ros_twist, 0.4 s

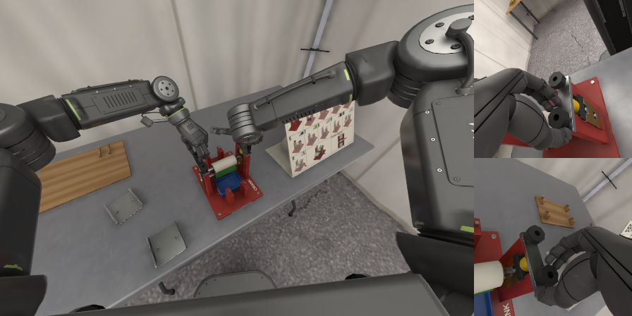R 508 -77 931, 0 0 -100, 92 -40 0, 31, tips 13 17 104, 20 61 106, 5 61 105, -8 34 55, -18 33 50. L 491 92 931, 0 0 -100, 66 75 0, 31, tips 13 -18 104, 20 -61 106, 5 -61 105, -8 -34 55, -18 -32 49. Base. Camera 131 -7 1332, 64 -6 -77, -9 -100 0

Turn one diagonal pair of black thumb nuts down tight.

right_twist: {linear: {x: 0.001, y: 0.002, z: 0.001}, angular: {x: 0.00, y: 0.01, z: 1.43}}
right_gripper: {position: 0.031}
right_thumb: {thumb_x: 0.000, thumb_y: 0.000, thumb_z: 0.000}
right_index: {index_x: 0.000, index_y: 0.000, index_z: 0.000}
right_middle: {middle_x: 0.000, middle_y: 0.000, middle_z: 0.000}
right_ring: {ring_x: 0.000, ring_y: 0.000, ring_z: 0.000}
right_little: {little_x: 0.000, little_y: 0.000, little_z: 0.000}
left_twist: {linear: {x: 0.001, y: 0.000, z: -0.001}, angular: {x: 0.00, y: 0.00, z: 1.44}}
left_gripper: {position: 0.031}
left_thumb: {thumb_x: 0.000, thumb_y: 0.000, thumb_z: 0.000}
left_index: {index_x: 0.000, index_y: 0.000, index_z: 0.000}
left_middle: {middle_x: 0.000, middle_y: 0.000, middle_z: 0.000}
left_ring: {ring_x: 0.000, ring_y: 0.000, ring_z: 0.000}
left_little: {little_x: 0.000, little_y: -0.002, little_z: 0.002}
cmd_vel: {linear: {x: 0.000, y: 0.000}, angular: {z: 0.000}}
